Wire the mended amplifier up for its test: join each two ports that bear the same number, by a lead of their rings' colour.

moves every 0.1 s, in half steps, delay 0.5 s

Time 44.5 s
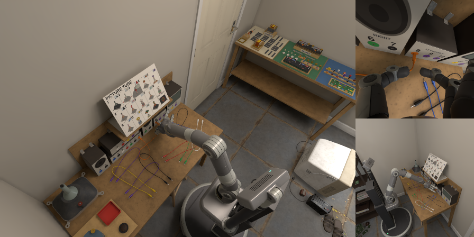C554 R491845486468571563558462572023t500476658i530625656m500522660r470622659e565739382

R509496498t500501500m500499500r500502498
R519492497499498501500r500504497
R526494498496494504500
R528502504493494504500r500502498
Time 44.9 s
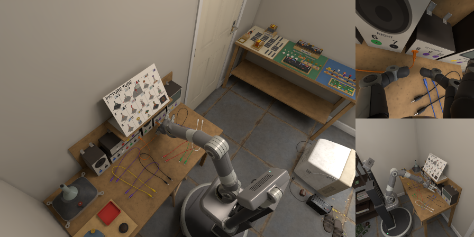C554 R492843484468571562558463572023t500476658i530625657m500522660r470622659e568737380

R528506507493494504500
R527506505496492504500
R527504505496492504500
R527504505493494504500
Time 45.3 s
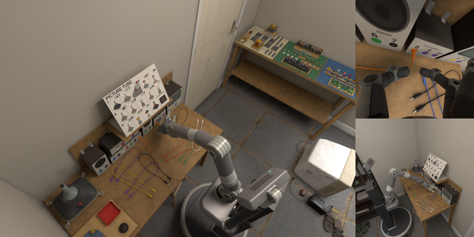C554 R495842484467572561557464573021t500476658i530625657m500521660r470623658e570736380

R525504507493494504500
R524504505496494504500
R524506505496494504500e537502523
R522506507494494503500e540502526
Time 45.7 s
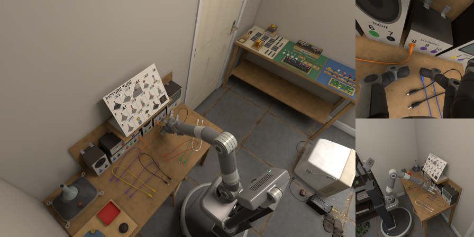C554 R501843485462573557554468578021t500477658i530625657m500521660r470625657e579735385

R524506508494494503500e545504529
R525504507494494505500e548506526
R524504505494496505500e548508526
R524504505494494503500e550510528
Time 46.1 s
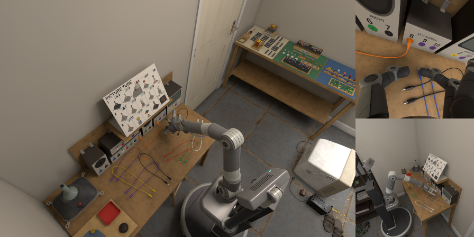C554 R506844486458574552552472581021t500477658i530625657m500521660r470625657e588734391

R529504508493492504500e560514529
R536504510491492505500
R539504510491492505500
R535506509493492504500
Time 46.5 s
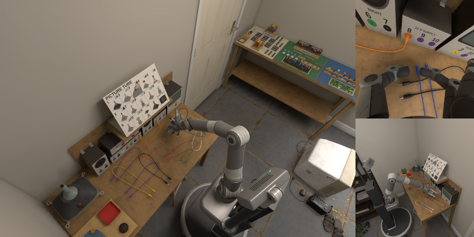C554 R511845487453575547549478584021t500477658i530625657m500521660r470625657e597735396

R524512508493492504500
R512514508
R505510506499498501500
hold
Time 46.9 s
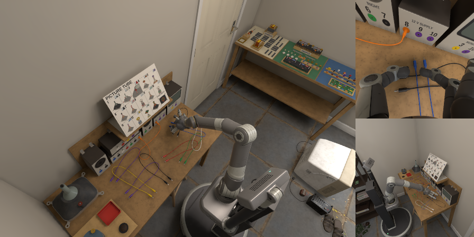C554 R518846489449576540545484588021t500477658i530625657m500521660r470624657e610738402

hold
hold
R496504501
R491510502
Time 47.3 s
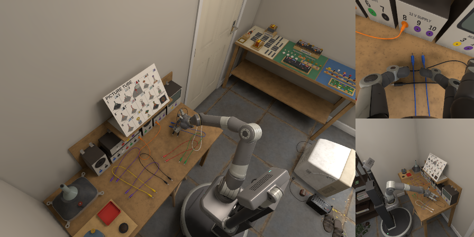C554 R523848491445576535541488590021t500477658i530625657m500521660r470624657e620742408

R484520509
R477528513
R471536516
R470542514500502500500
R478542512
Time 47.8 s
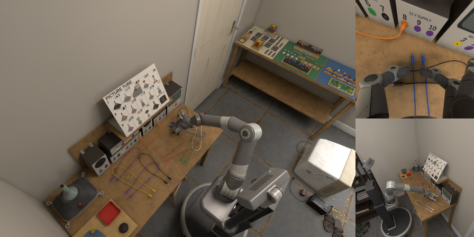C554 R522849491445576535541488590021t500477658i530625657m500521660r470624657e620743409

R488540505
R497528503
R499518501
R499508499
